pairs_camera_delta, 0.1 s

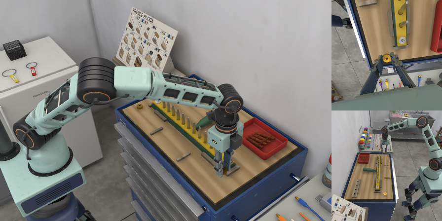R 187 187 1056, 7 78 63, 75 -45 48, 24. Base. Camera 905, -6 -78 -63

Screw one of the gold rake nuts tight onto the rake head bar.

position x=+10 y=-34 z=+13 rotation rx=-1.7 ry=-16.5 rz=-13.0 grip=-24 | base forward=+0 left=+0 turn_left=+0.0
